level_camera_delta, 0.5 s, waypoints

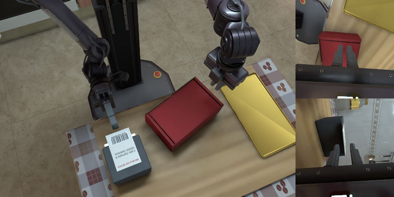R -109 751 249, 36 0 -93, 0 -100 0, 24. L 207 682 352, 0 100 0, 63 0 -78, 9. Base. Camera 840, 0 91 41, 100 0 0

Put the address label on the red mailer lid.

R506501488500500500500 L500500500500500500491 B500500500
